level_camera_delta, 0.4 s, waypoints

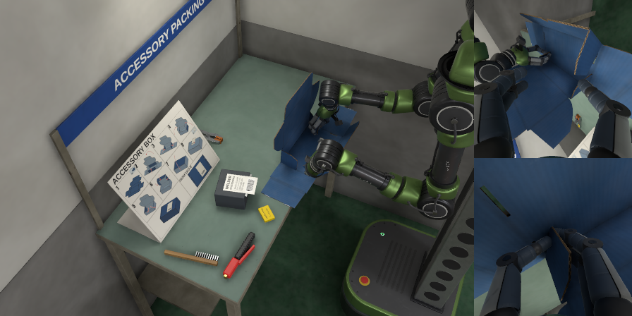R 247 1421 1346, -38 92 -5, -73 -33 -60, 0, tips 0 -9 140, 12 7 145, -12 2 145. L 217 1294 1104, 12 55 82, -48 76 -44, 79, tips 0 49 145, 12 -48 147, -12 -47 147. Base. Camera 2259, -4 76 65, 100 5 0

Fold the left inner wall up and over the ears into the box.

R502513500500500499500t500512495i500482493m500488494 L475522426521454441501t500500500i500500500m500500500 B500500500
